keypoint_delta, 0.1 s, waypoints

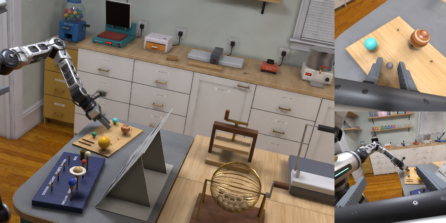R -520 568 1357, 29 7 95, 95 -13 -28, 110. L -168 911 1898, 69 71 15, 21 0 -98, 34. Camera 1826, 5 39 92, 99 -13 0

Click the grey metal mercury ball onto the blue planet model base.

R500500500 L501505500
